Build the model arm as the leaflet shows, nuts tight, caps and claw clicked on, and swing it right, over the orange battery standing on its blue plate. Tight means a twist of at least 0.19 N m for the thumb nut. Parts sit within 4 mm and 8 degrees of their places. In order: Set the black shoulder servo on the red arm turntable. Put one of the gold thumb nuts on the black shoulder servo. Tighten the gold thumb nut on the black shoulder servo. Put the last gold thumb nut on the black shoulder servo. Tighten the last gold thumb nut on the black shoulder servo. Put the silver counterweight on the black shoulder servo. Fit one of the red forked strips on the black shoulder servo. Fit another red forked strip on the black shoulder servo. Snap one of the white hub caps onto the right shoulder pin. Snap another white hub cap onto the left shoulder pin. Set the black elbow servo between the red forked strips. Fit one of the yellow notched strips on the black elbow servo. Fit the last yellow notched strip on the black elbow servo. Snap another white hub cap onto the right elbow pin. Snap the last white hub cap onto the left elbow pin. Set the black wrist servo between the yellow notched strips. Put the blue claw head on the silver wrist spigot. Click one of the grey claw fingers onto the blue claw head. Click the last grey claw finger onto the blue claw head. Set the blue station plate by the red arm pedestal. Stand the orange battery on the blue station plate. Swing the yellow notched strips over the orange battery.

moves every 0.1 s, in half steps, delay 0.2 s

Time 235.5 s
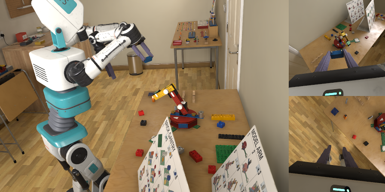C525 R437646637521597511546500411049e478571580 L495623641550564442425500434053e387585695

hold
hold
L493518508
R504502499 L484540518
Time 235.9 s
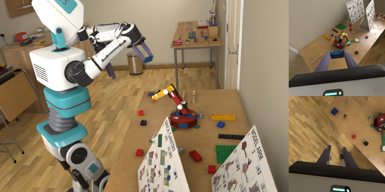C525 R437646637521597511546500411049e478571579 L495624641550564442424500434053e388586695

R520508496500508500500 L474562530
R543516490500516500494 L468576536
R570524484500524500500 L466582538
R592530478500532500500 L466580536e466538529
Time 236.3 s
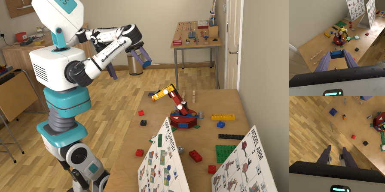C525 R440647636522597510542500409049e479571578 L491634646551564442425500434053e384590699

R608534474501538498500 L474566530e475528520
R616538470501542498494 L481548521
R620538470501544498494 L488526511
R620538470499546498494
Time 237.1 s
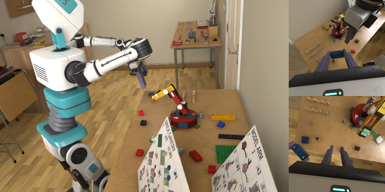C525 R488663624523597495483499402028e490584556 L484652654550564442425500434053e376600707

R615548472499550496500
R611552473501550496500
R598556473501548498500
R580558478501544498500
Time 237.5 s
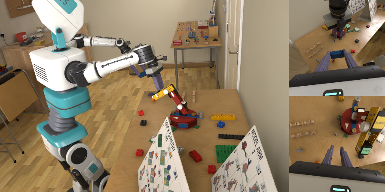C525 R514674617521597486447499415028e492591553 L484652654550564442425500434053e376600707

R550556488501532496500
R525546495501520496500
R509526498501510498500
hold
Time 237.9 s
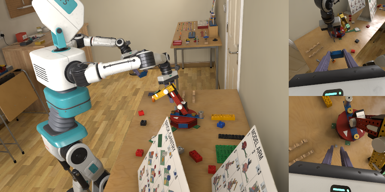C525 R528686612516597480425499434028e493599557 L484652654550564442425500434053e376600707

R499500504
hold
hold
hold
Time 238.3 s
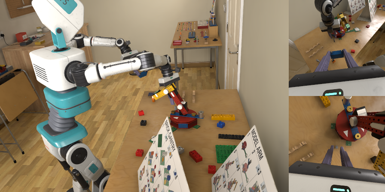C525 R529688612516597480423500436028e493601558 L484652654550564442425500434053e376600707

L502500501
hold
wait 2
R501520498500506500500
R501540496500510500500
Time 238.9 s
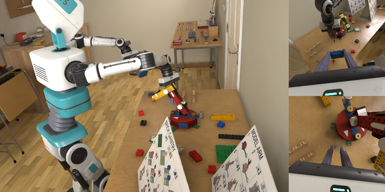C525 R529688612516597480423500436028e493601558 L484652654550564442425500434053e377600706

R502544494
R504536495501502498500
R503522497
hold
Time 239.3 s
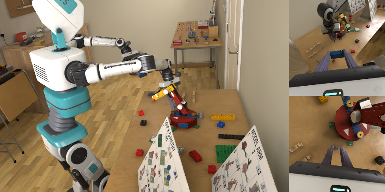C525 R529696611515597479420500439028e493604559 L484652654550564442425500434053e377600706

hold
hold
hold
R500500500500500500494
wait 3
R500500500500500500494
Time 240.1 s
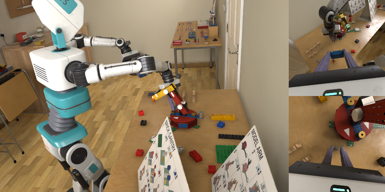C525 R530698611516597480420501440028e493605559 L484652654550564442425500434053e376600706

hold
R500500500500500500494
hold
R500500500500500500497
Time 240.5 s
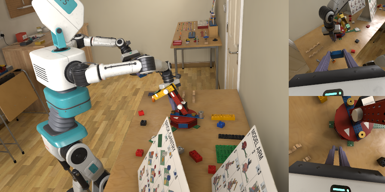C525 R530698611516597480420501440016e493605559 L484652654550564442425500434053e376600706

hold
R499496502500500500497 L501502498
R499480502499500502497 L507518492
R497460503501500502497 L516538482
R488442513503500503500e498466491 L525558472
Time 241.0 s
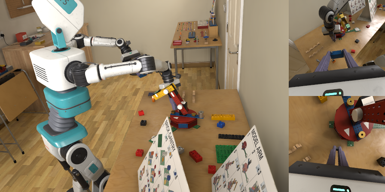C525 R530698611516597479420501440010e493605559 L484652654550564442425500434053e377600706

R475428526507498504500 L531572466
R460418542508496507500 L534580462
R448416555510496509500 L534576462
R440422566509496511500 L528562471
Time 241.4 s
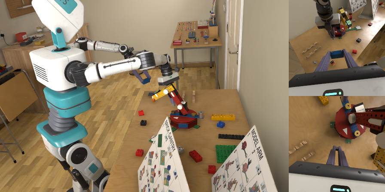C525 R527685614514597483421501439011e493599557 L489664648550564442424500435053e383607703

R437430569509496511497 L518544481
R435444570510496509500 L509522490
R436460566512498510500 L503506497
R445484557510498509500
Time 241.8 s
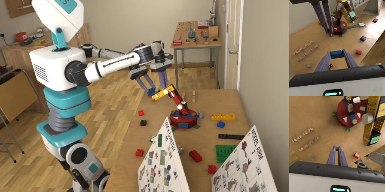C525 R514668628508599491423500436010e492592562 L495678641550564442424500435053e390617696

R459504546508498509500
R472522531506498506500
R484528518
R493520508
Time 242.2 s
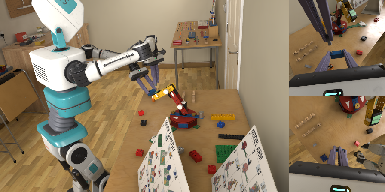C525 R502664641502600498424500435010e490591568 L495679641550564442425500434053e390617696

hold
hold
hold
hold
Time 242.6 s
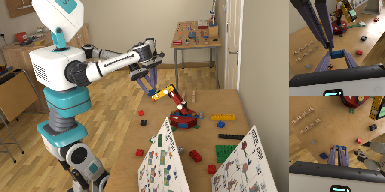C525 R500668643500600499424500435010e490593569 L495679641550564442425500434053e390617696

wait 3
R502500499502500501500
R503500497503498503500
R502504499
R500508500
R499510502
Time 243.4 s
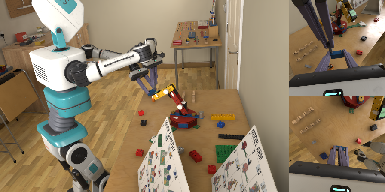C525 R500668643500600501425500434010e490594568 L495679641550564442425500434053e390617696

R499510502
R497512503
R497512503e498498506
R498512501
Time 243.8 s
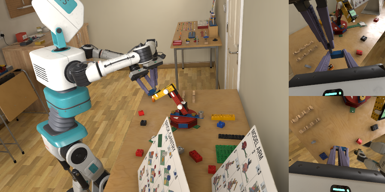C525 R501669643499600501425500434010e490595568 L495679641550564442425500434053e390617696

R498512501
R498516501
R497520503
R495522503
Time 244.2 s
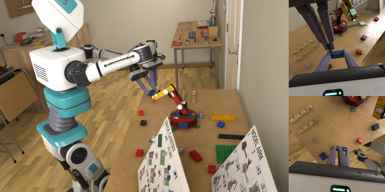C525 R500671644499600501425500434010e490594569 L495680641550565443425499434053e390617695

R495524503
R495526503 L504484495
R495528503
R495528503
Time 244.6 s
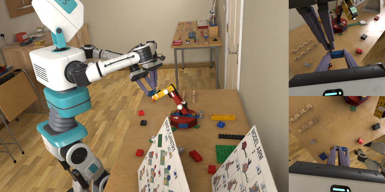C525 R500672644499600501425500434010e490595570 L495681642549566443425499434053e391617695

R500498500 L500498500500500500500
R501496498
hold
hold
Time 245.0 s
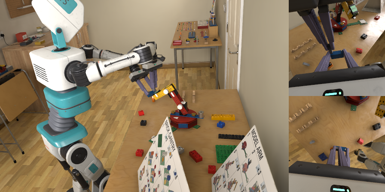C525 R500673644499600500425499434010e490595570 L495681641548567443425498434053e391617695

hold
hold
R501496496
R503492497
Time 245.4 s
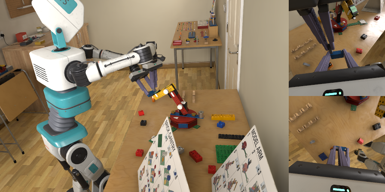C525 R500673644499600501425500434010e490595570 L495681642549566443425499434053e391617695

R502488499
R501490498 L500502500
R501494498
hold
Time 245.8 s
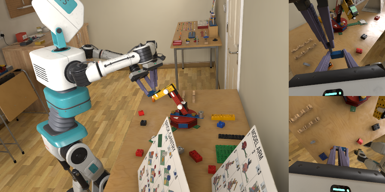C525 R500671643499600501425500434010e490595569 L495681642549567443425499434053e391617695

hold
hold
R499500502501500502500
R501500502505500506500
R502500501506500506500
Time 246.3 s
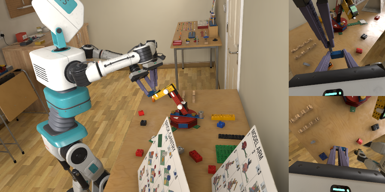C525 R500671643499600501425500434010e490594569 L495682642549567443425499434053e391617695

R502500501506500506500
R499504502
R498508501
R498510501
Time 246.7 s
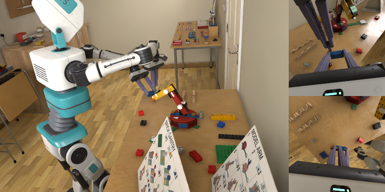C525 R501671644494600505425499434010e491596567 L495682642549567443425499434053e391617695

R498512501
R498512501
R497514503
R495516503
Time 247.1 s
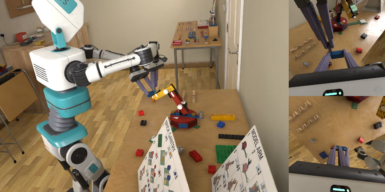C525 R500672644494600505425499434010e491596567 L494682642548567443425498434053e391617695

R495520503
R495522503
R495522503
R495524503
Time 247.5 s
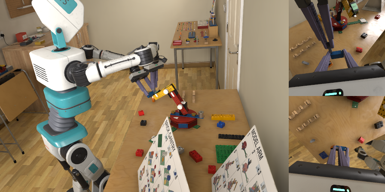C525 R500674645494600506425500434010e491597567 L494684642548568444425497433053e391617695

R495522503
R497522503
R497524503
R497524503
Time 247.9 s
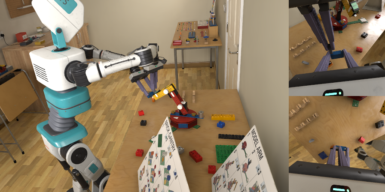C525 R499676645494600505425499434010e491598568 L494684643547568444425497433053e391617695

R497526503
R501500498 L500500500500500500500
hold
hold
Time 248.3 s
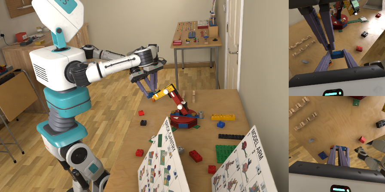C525 R499677645494600505425499434010e491598569 L494685643547569445426497433053e391617695

hold
hold
hold
R503496497
R503492497
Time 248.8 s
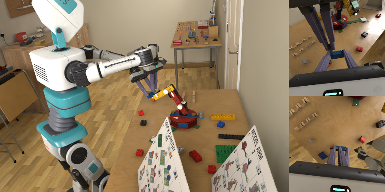C525 R499676645494600505425499434010e491598568 L494685643547569445426497433053e391617695

R503490497
R502492499
L500500500
R500498500
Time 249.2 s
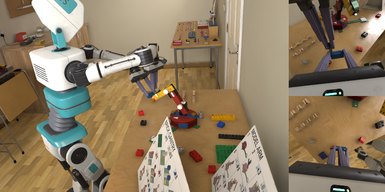C525 R500675644494600505425499434010e491598567 L494685643547569445426497433053e391617695

hold
hold
hold
R500500500501500504500
R502500501504498507500
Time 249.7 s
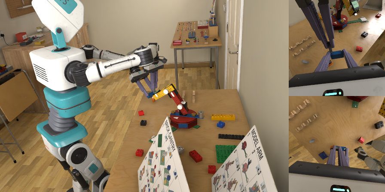C525 R500674644494600505425499434010e491597567 L494685643547569445426497433053e391617695

R502502501506498508500
R502502501506498508500
R502504501
R498508501
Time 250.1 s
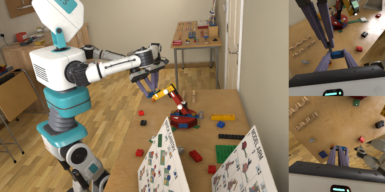C525 R500675644489599508426497433010e492599566 L494685643547569445426497433053e391617695

R497510503
R495512503
R495514503
R495516503
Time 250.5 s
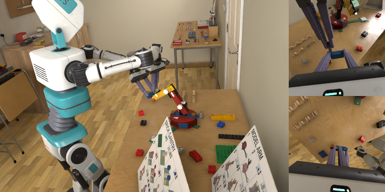C525 R500676645488599509426497433010e492600566 L494685643547569445426497433053e391618695

R499512504
R497512503
R497516503
R496518505
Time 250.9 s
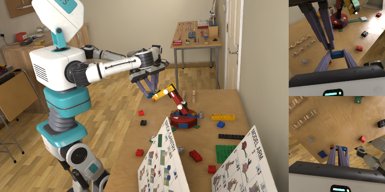C525 R499678645488599509426497433010e492601567 L494686643546570445426497433053e391617694

R496520505
R494522505
R494522505
R494524505
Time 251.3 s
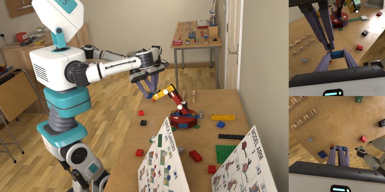C525 R499679646488599509426497433010e492601567 L493687644546570446426496433053e392617694

R494526505
R501498498 L500498500500500500500
hold
R500502500
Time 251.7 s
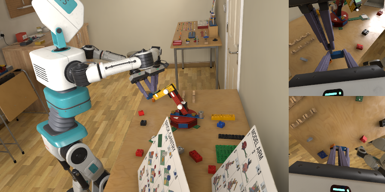C525 R499680646488599508426496433010e491602568 L493687644545571446426495432053e392618694

hold
hold
L500500500
R501498498
R503492497
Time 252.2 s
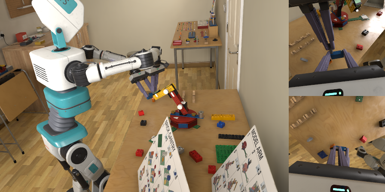C525 R499679646488599509426497433010e492602567 L493687644545571446426496433053e392618694

R503488497
R502492499
hold
hold
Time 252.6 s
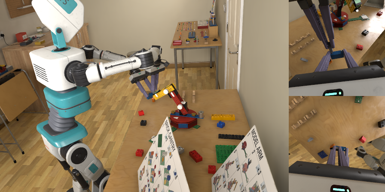C525 R499678645488599509426497433010e492601567 L493687644545571446426496432053e392617694

hold
R500500500501500502500
R502500499504498507500
R504502499505498510500
R504502499504498507500
